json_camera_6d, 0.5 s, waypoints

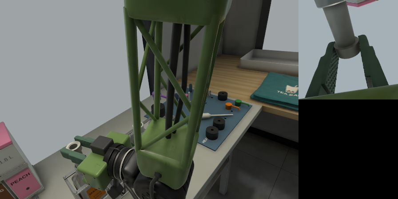R -188 110 416, -90 -11 43, -42 49 -76, 31. Base. Camera 500, -13 -86 -49
{"arm": {"position": [-0.188, 0.110, 0.416], "rotation": [0.127, 0.862, 0.490, -0.424, 0.494, -0.759], "gripper": 0.031}, "base": [0.000, 0.000, 0.000]}

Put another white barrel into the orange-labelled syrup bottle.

{"arm": {"position": [-0.183, 0.149, 0.438], "rotation": [0.127, 0.863, 0.490, -0.424, 0.493, -0.759], "gripper": 0.025}, "base": [0.000, 0.000, 0.000]}
